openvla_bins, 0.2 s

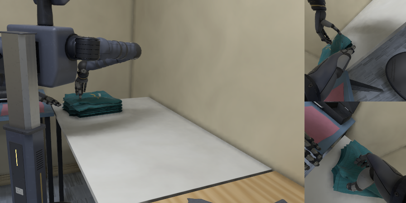R -461 -41 1781, -5 96 27, -41 -27 87, 70, tips 15 5 125, 21 90 126, 4 89 125, -12 90 122, -28 91 108. L -656 55 1686, 5 95 30, -93 15 -32, 29, tips 56 -104 75, 26 -142 99, 4 -153 102, -18 -145 97, -39 -121 88. Base. Camera 603, 5 -96 -27

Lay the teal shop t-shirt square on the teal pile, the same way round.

128 131 129 128 128 128 185 128 128 128 128 128 128 128 128 128 128 128 128 128 128 128 128 128 128 128 128 128 76 128 128 128 128 128 128 128 128 128 128 128 128 128 128 128 128 128 128
